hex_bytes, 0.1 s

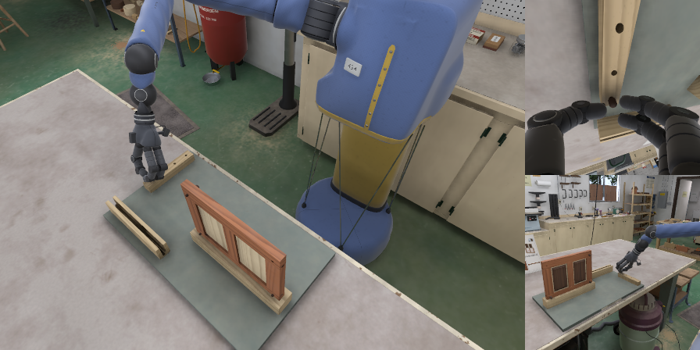R -392 825 684, -8 85 -53, 74 -30 -60, 17, tips 0 -20 158, 15 20 160, -15 19 160. Base. Camera 890, -2 77 64, 100 3 0

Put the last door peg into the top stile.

803809838800800800ED680080F7FF8007EC8008007EC800800800800
